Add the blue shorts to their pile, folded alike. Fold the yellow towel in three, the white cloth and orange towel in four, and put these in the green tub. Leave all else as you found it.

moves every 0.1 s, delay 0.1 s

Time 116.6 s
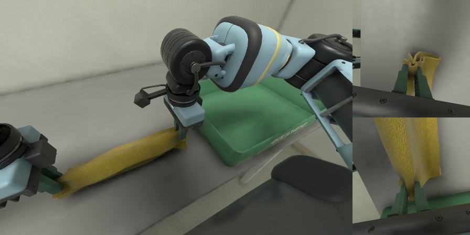C546 R501576307500600500456500590014e576532323 L435576274500600500456500590014e375532225 E474546

hold
hold
hold
hold
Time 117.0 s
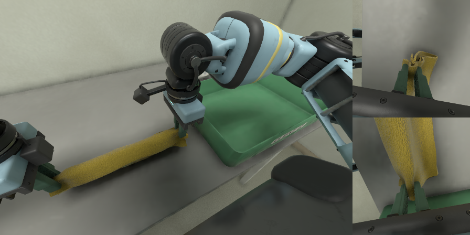C546 R501575307500600500456500590014e576531323 L435576274500600500456500590014e375532225 E474546

hold
hold
hold
hold
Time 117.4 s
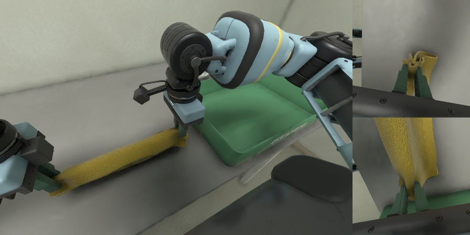C546 R501575307500600500456500590014e576531323 L435576274500600500456500590014e375532225 E474546

hold
hold
hold
hold
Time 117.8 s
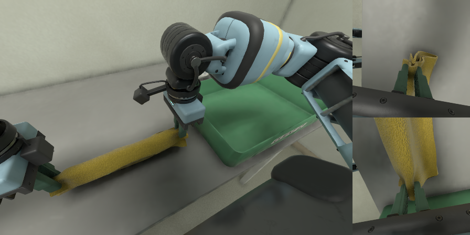C546 R501575307500600500456500590014e576531323 L435576274500600500456500590014e375532225 E474546

R498492503 L498492503
R496483507 L496483507
R494474511 L494474511
R493470515 L492469514
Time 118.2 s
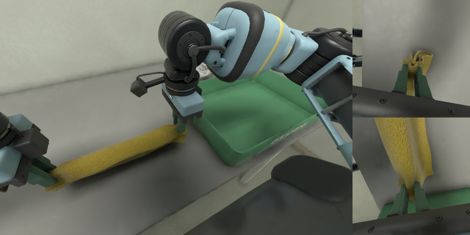C546 R499567310500600500456500590014e575529323 L433567278500600500456500590014e376529226 E474546

R492469517e491481498 L491468517e507483505
R491470519e491474495 L491470519e508476504
R490472520e490477495 L490473520e509475504
R489474522e488484497 L489474521500500500500e509481505
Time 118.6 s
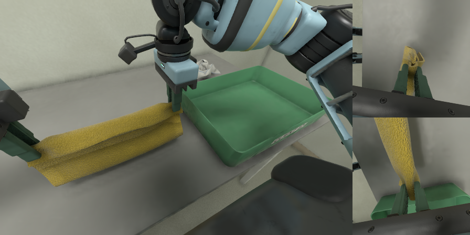C546 R496556318500600500457500590014e571519321 L430556285500600500456500590014e379520228 E474546

R489476523e486486497 L487476523
R488477526e485481495 L486477526
R487479527e483482494 L486479527e513483510
R487481527e480488496 L487481527e515482510
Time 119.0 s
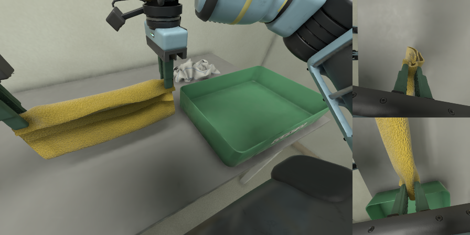C546 R491546328500600500457500590014e564512319 L424546296500600499456501590014e384514233 E474546

R489486523e482493497 L489485523e513488510
R492492517500500500500 L491491517
R496496509 L495496508
hold
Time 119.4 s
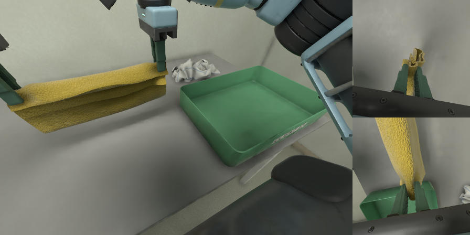C546 R487541336500600500456500590014e558510318 L421542303500600500456500590014e388510236 E474546

L500500500
hold
hold
hold
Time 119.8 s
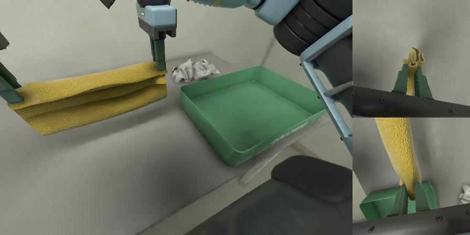C546 R487541336500600500456500590014e558510318 L421542303500600500456500590014e388510236 E474546

hold
B500498500
B500495500
B500491500
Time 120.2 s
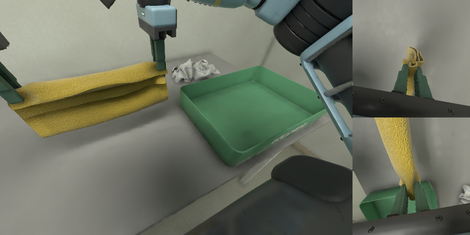C546 R487541336500600500457500590014e559510319 L421542303500600500456500590014e389510236 E474546

B500489500
B500486500
B500483500
B500481501
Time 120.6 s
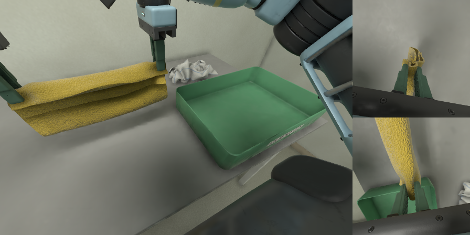C546 R487541336500600500457500590014e559510319 L421542303500600500456500590014e389510236 E474546

B500478501
B500476500
B500474500
B501472500
